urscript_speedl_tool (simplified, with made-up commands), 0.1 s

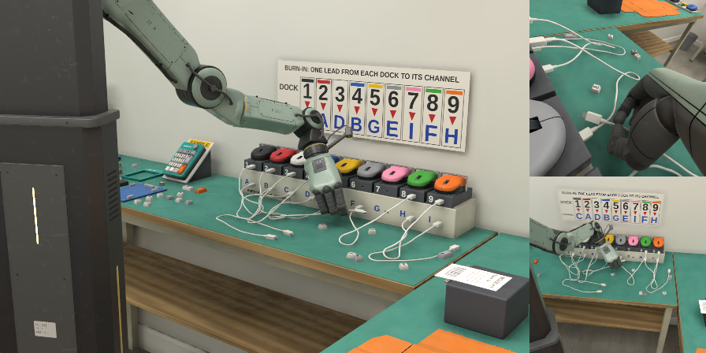R 203 526 1706, 36 93 5, -9 9 -99, 0, tips 22 46 130, 25 63 132, 8 53 89, -14 48 80. Base. Camera 552, 0 24 97, 100 0 0

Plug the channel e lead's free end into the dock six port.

speedl(in_tool([0.000, 0.000, 0.000, 0.00, 0.00, 0.00]), a=5)
rq_move(254)
set_thumb([0.005, 0.038, -0.014])
set_index([0.010, -0.036, -0.019])
set_middle([0.000, -0.005, -0.021])
set_ring([0.000, 0.000, -0.026])
set_base([0.000, 0.000, 0.00])
